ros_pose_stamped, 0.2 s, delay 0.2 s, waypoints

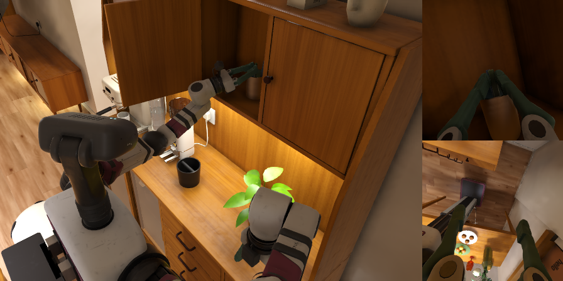R 270 -287 469, 0 0 -100, 0 -100 0, 100. L 746 229 610, 88 -36 31, -38 -93 0, 10. Camera -66 -534 1148, 50 61 -62, 78 -63 0
right_pose: {position: {x: 0.2699, y: -0.2870, z: 0.4692}, orientation: {x: 1.000, y: 0.000, z: 0.000, w: 0.000}}
right_gripper: {position: 0.1000}
left_pose: {position: {x: 0.7459, y: 0.2293, z: 0.6104}, orientation: {x: 0.575, y: -0.113, z: 0.795, w: 0.155}}
left_gripper: {position: 0.0105}

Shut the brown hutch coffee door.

right_pose: {position: {x: 0.2712, y: -0.2875, z: 0.4690}, orientation: {x: 1.000, y: 0.000, z: 0.000, w: 0.000}}
left_pose: {position: {x: 0.7475, y: 0.2288, z: 0.6090}, orientation: {x: 0.579, y: -0.117, z: 0.792, w: 0.156}}
left_gripper: {position: 0.0276}
